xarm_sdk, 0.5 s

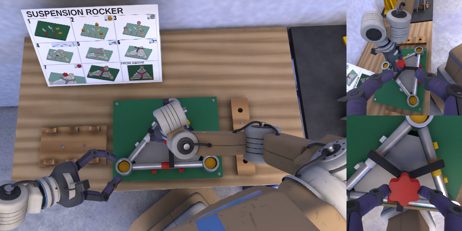R 335 -149 136, 0 0 -100, -51 -86 0, 41, tips 0 -29 146, 0 29 147. L 315 33 383, -15 -76 -63, -89 39 -26, 32, tips 0 25 146, 0 -24 147. Base. Camera 152 -15 1159, 22 -17 -96, -62 -78 0
right.set_servo_cartesian([334.7, -148.5, 135.7, -180.0, -0.1, -30.9])
right.set_gripper_position(279)
right.move_thumb(0.0, -29.1, 146.0)
right.move_index(0.0, 28.8, 146.5)
left.set_servo_cartesian([315.4, 32.7, 382.9, -157.9, -46.9, -130.1])
left.set_gripper_position(215)
left.move_thumb(0.0, 24.7, 146.1)
left.move_index(0.0, -23.8, 146.7)
base.move(0.0, 0.0, 0.0)

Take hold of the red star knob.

right.set_servo_cartesian([335.5, -148.4, 134.8, -180.1, -0.1, -40.9])
right.set_gripper_position(373)
right.move_thumb(0.0, -36.2, 145.9)
right.move_index(0.0, 35.3, 146.6)
left.set_servo_cartesian([315.7, 32.6, 382.8, -157.9, -46.8, -130.0])
left.set_gripper_position(217)
left.move_thumb(0.0, 24.8, 146.3)
left.move_index(0.0, -24.4, 146.7)
